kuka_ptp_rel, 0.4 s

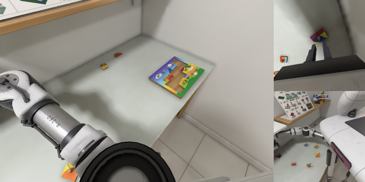R joints -39 100 -94 52 101 -93 -18, 519 610 66, 0 -1 -100, 94 33 0, 23. Torso joints 481. Base. Camera 245 -13 507, 62 -11 -77, -18 -98 0

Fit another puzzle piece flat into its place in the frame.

PTP_REL {A1 -2.38, A2 -1.37, A3 -0.26, A4 -3.43, A5 -1.05, A6 0.48, A7 -1.08}
